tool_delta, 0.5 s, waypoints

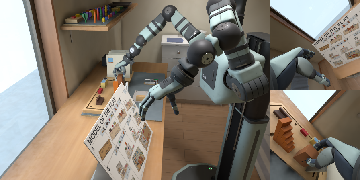R -105 582 1322, -1 100 -3, -98 0 18, 28, tips 13 18 104, 21 58 106, 6 59 105, -8 36 47. L 67 352 542, 0 100 0, 99 0 11, 81, tips 13 10 103, 18 -89 104, 3 -89 105, -11 -90 102. Base. Camera 1458, -1 46 89, 100 1 0

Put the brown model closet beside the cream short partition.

R500500506500500500485t501512497i498493498m500495498r500500500 L500500500 B500500500
